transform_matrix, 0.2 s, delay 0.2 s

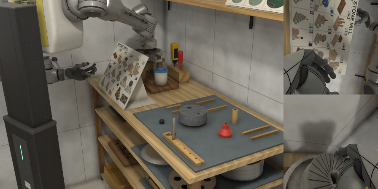R 785 104 1047, 1 -2 -100, 92 40 0, 104, tips 8 -16 130, 26 123 128, 7 124 130, -12 121 127. L 301 65 1029, 21 -85 49, -84 11 53, 29, tips 15 -28 134, 26 -73 135, 6 -74 135, -11 -44 71. Base. Camera -758 -1212 1520, 70 61 -37, 65 -76 -3
right matrix: -0.399 0.917 0.007 0.785 0.917 0.399 -0.018 0.104 -0.019 -0.001 -1.000 1.047; gripper: 0.104; thumb: 0.008 -0.016 0.130; index: 0.026 0.123 0.128; middle: 0.007 0.124 0.130; ring: -0.012 0.121 0.127
left matrix: 0.505 -0.839 0.205 0.301 0.524 0.108 -0.845 0.065 0.686 0.534 0.494 1.029; gripper: 0.029; thumb: 0.015 -0.028 0.134; index: 0.026 -0.073 0.135; middle: 0.006 -0.074 0.135; ring: -0.011 -0.044 0.071
base: 0.000 0.000 0.000

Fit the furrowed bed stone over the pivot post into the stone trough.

right matrix: -0.398 0.917 0.011 0.784 0.917 0.399 -0.019 0.104 -0.022 0.002 -1.000 1.044; thumb: 0.008 0.027 0.133; index: 0.022 0.095 0.135; middle: 0.006 0.105 0.132; ring: -0.009 0.110 0.130
left matrix: 0.504 -0.839 0.205 0.300 0.522 0.107 -0.846 0.065 0.688 0.533 0.492 1.029; thumb: 0.015 -0.029 0.134; middle: 0.007 -0.073 0.135
base: 0.000 0.000 0.001
